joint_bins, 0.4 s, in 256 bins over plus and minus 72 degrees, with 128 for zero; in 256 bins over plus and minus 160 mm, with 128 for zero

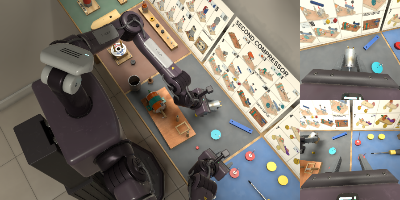R joints 27 89 -65 132 -15 -35 -88, 431 -276 147, 63 11 -77, 17 -98 0, 55. L joints 70 17 -107 88 -32 -48 -55, 541 -46 69, 62 -18 -77, -28 -96 0, 35. Torso joints 832. Base. Camera 99 -461 1516, 14 37 -92, 87 -49 -7

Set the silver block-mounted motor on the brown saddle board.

128 128 128 128 128 128 128 128 111 126 154 149 78 94 167 0 128 128 128 128
